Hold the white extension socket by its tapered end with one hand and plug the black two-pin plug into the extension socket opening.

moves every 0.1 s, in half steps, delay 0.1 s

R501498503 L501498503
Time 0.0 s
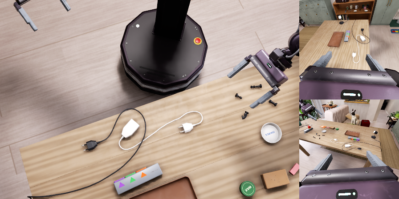C573 R433729379555545430425490435110e414726497 L576741327434559454455518587110e657731416

R501502503 L501504503
R502514501e498514499 L501514503e500514500
R502530501e498530499 L502528501e501530498
R502542501e498542499 L502542501e501540498
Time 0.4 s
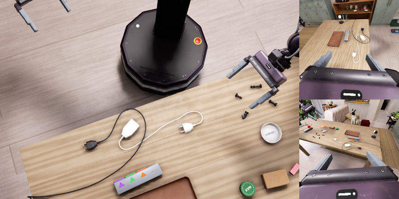C573 R433732379555545430425490435110e414727497 L576744327434559454455518587110e657733416

R501550503e500546500 L502550501e499546502
R501548503e502544501 L501548503e499544502
R501544503e502540501 L501544503e501542503
R501540503e500538500 L501540503e500538500
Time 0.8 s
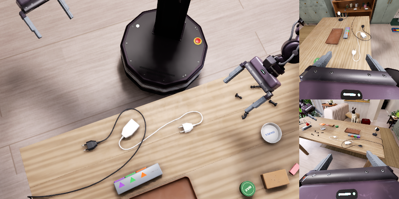C573 R433743379555545430425490435110e414737497 L576754326434559454455518587110e657743416

R501534503e498536499 L501534503e501534498
R502536501e498538499 L501538503e501536498
R502540501e498540499 L501542503e500540500
R501538503e498540499 L502538501e501538498
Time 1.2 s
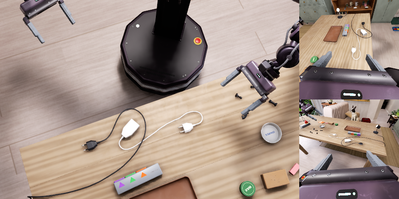C573 R433752379555545430425490435110e414746497 L576763327434559454455518587110e657752416

R501534503e498540496 L502532501e502536497
R501524503e496534495 L501524503e502528497
R502510501
hold
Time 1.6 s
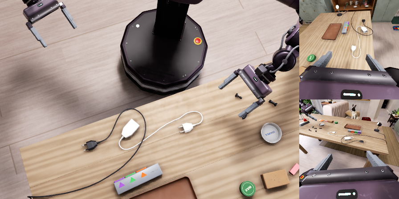C573 R433758379555545430425490435110e414755497 L576770327434559454455518587110e657760416

hold
hold
hold
L502500501
Le496508495
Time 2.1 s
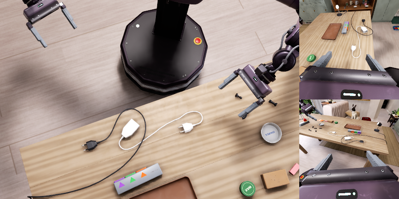C573 R433758379555545430425490435110e414755497 L576770327434559454455518587110e657760416

Le493518493
Le489522488
hold
Re498510492
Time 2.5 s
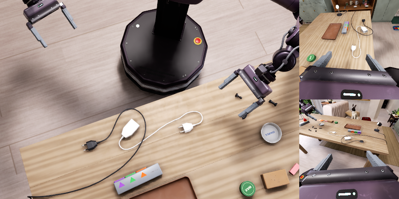C573 R433758379555545430425490435110e414755497 L576770326434559454455518587110e656764414

Re498522484
Re500526483
Re500522483
Re500522483 Le497506498
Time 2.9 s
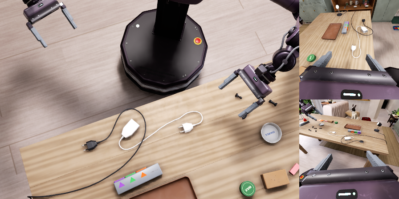C573 R433758379555545429425490435110e414759494 L576770327434559454455518587110e656764414

Re499524480
Re500526478
Re501526477
R501498503500500500460e501524477 L501500503500500500460
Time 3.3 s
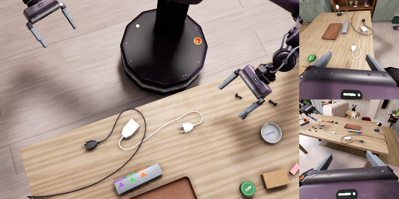C573 R433758379555545429424490435110e414765490 L576770327434559454455518587110e655765414

R506508499500502500460e504516491 L494504498500502500460
R510520492502506501460e505504511 L484508492498506499460
R520540485503510499460e509500523 L471518482498512499500
R527556478504516498472 L459526472497516501500e498470467
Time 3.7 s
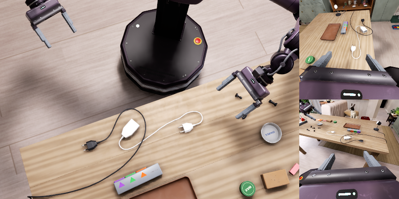C573 R434761378552546428423490437084e415768488 L574771325433560456458519589103e656763413

R530562474504518498500 L454530468496516499464e487482455
R530562474503516499500 L453532466497516498500e477502448
R529560476503516499500 L454530468497518498500e463526441
R533564469504522498500 L448528470497524498500
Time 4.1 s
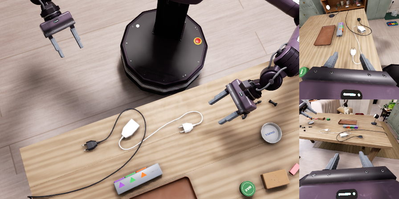C573 R441777371543548423415493448064e419773492 L562779317428560465472521594063e651760400

R543570462507528497500e510524492 L443528471495530497500
R552564453507532497500e501520474 L446520476493532495500
R554548445507534497500e484506455 L457512485495532497500e455492442
R553532447508534498500e476498433 L466502494495532497500e464476449
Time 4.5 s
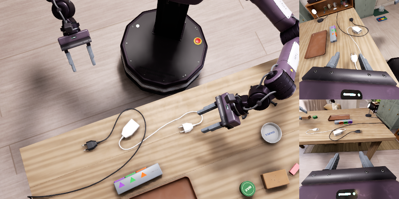C573 R450790362528551419406497466064e420777490 L552784311424561478492525597060e641765389

R549518449508536498500e486518411 L472498498493532495500e464470454
R548508451507536497500e517558390 L474498499495532497500e461468454
R552504448507536497500e542576371 L473498496495532497500e457464454
R554502445508534498500e557568360 L473498496495534497500e451460452
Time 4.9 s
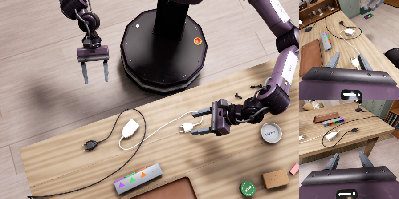C573 R461794350507556417400501492064e419782472 L546784310422562495517528595060e634759379

R553502447508534498500e576556360 L474498499495534497500e447454454
R548502455508532498500e587546380 L473498501495530497500e454442461
R539498464506526499500e588536410 L477496501495524497500e468426473
R533498469504522498500e580530436 L483496500495520497500e475420480
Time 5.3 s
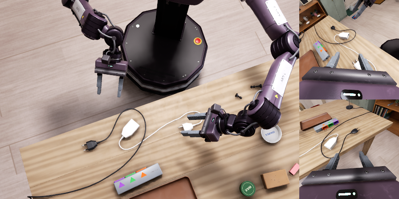C573 R473795339488561422401502517064e434795444 L539784309424564512539531587060e624748369

R532502471506522499500e570518446 L486498500497520498500e468420483
R538502463507528497500 L483500500498524496500e449420479
R544504457507532497500 L481502496496528495500e433426478
R549504453508534498500 L479502495495530494500e419438481
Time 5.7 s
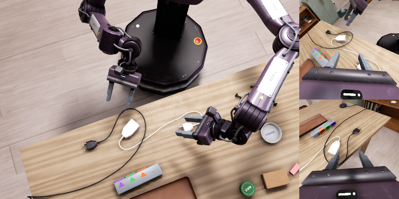C573 R481795330474565428407502536064e451800430 L536784308428566523555532577060e617731366

R552502453508534498500 L479500498495530494500e414454485
R551500457507532497500 L478500500495530497500e417474487
R545500463507528497500 L480500501495526497500e425490490
R531500473504520498500 L486498503497518498500e447498496
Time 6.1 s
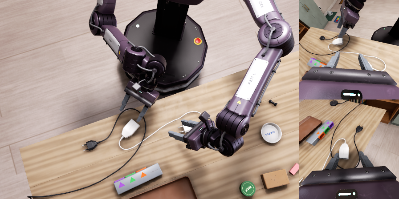C573 R492796320458569441418500558064e464792414 L531784307437569536572533562060e601720363

R517500485501512498500 L492498502498510499500e466504496
R508500496500506500500 L496500502498506499500
R503498499500502500500 L497500505
hold
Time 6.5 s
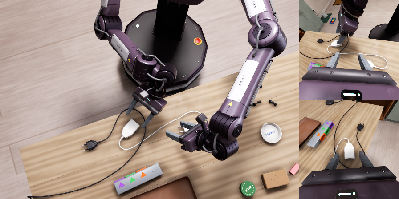C573 R496797316454570446424499565064e469787407 L530784306441570540577533555060e593719362

hold
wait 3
R497498505 L498498506
hold
L498496506
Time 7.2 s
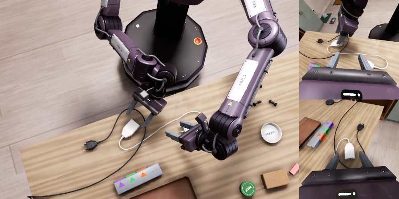C573 R496797316454571446424500565064e469787407 L530784307441570540577533555060e594719362

hold
L499498504
hold
R496508499
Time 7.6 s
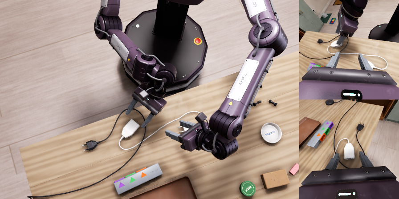C573 R496797317454571446424500565064e469788408 L530784307441570540576533555060e594718362

R492522494
R488538489
R487546487
R489542488
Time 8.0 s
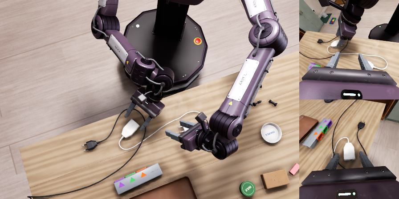C573 R494803314454571446424500565064e467787407 L530784307441570540576533555060e594718362

R491532492498500499500
R494518498
hold
hold
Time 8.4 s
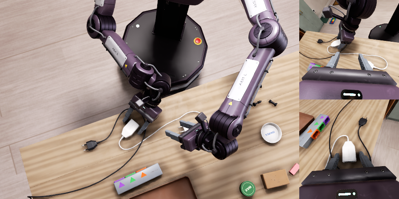C573 R493809313454570446424500565064e463785407 L530784307441570540577533555060e594718362

R501498503500500500460
R501498503500500500460
R499498502500500500460
R499498502501500498460
R499498502500500500460
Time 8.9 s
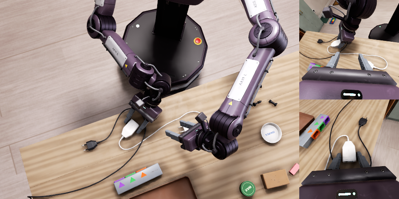C573 R493809313454570446424500565044e463785407 L530784307441570540576533555060e594718362

R499498504500500500490
R498498503500500500490
R499498502498500499490
hold
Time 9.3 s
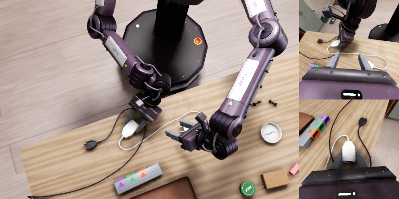C573 R493809313454571446424500565041e463785407 L530784307441570540577533555060e594718362

R499498504500500500500
hold
R499498502
R499498502
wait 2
R501484503500496500500 L498498503e497504498
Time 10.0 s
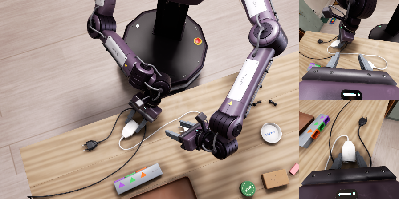C573 R493809313454571446424500565041e463785407 L530784307441570540577533555060e594718362

R505470503502490501500 L495500504e498504499
R509454504503482502500 L495500504500498500500
R509448504502474504500 L493498503
R509462504500468507500 L493498503
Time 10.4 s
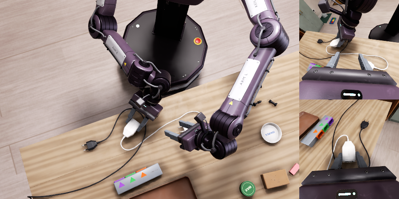C573 R494803313458571444419499559041e465786407 L529784307441570540576533556060e595718363

R509484501499466509500 L492500504
R509494501498466511500 L491500503500498500500e498504499
R509494501498464511500 L489500502
R511496502497464508500 L491500503
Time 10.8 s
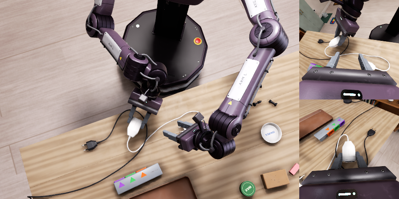C573 R496799313469568434407493537041e460786408 L527784307441570539576533556060e595718363

R511496502497464508500 L486502503497498501500
R509494504498464511500 L483502503497496501500
R509494504498464511500 L483500503
R512496503497464508500 L484502502500496500500
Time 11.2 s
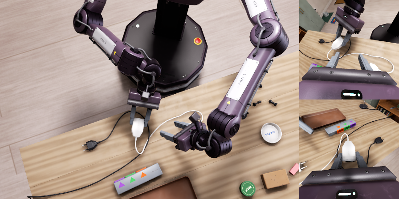C573 R499798313485565425401485507041e447779409 L524785307440570537575533558060e595719362

R512496503497464508500 L482502502
R511494505499464509500 L482502502499498502500
R511494505499464509500 L484502502499498502500
R514496505496464509500 L489502502
